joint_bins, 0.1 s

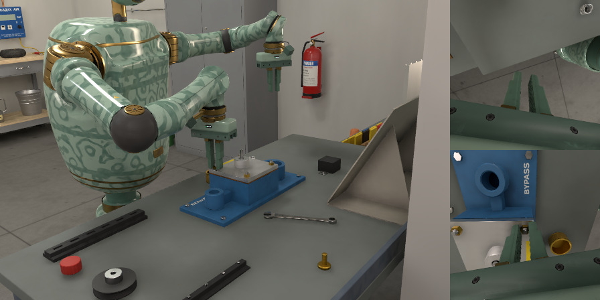R joints 76 33 -77 121 -148 124 140, 379 -107 98, 0 0 -100, -99 15 0, 13. L joints 93 72 -73 114 140 -128 34, 418 361 212, 0 0 -100, -80 -59 0, 13. Torso joints 330. Base. Camera 799 -1126 491, -34 89 -31, 94 35 -4

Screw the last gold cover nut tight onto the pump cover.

128 128 128 128 128 128 128 66 128 128 128 128 128 128 128 30 128 128 128 128
